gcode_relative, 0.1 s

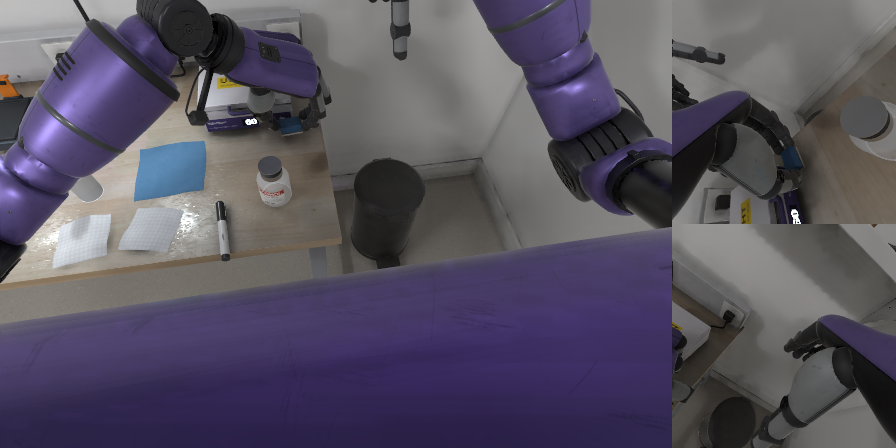R 852 -233 227, 0 0 -100, 100 0 0, 168, tips 26 -18 216, 37 182 218, 7 183 219, -22 184 213, -49 181 180. L 775 -7 53, 29 2 -96, -8 100 -1, 45, tips 26 -45 218, 41 -116 219, 11 -117 219, -17 -71 104, -37 -71 94. Camera 129 -11 663, 50 -8 -86, -15 -99 0

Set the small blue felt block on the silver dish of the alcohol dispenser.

T2 G91 G1 X-8.3 Y-0.3 Z17.4 A0.0 B0.0 C0.0 S30.4
T2 M100 (ring) 0.0 -0.3 -3.0
T2 M100 (little) -0.2 -0.8 -2.6
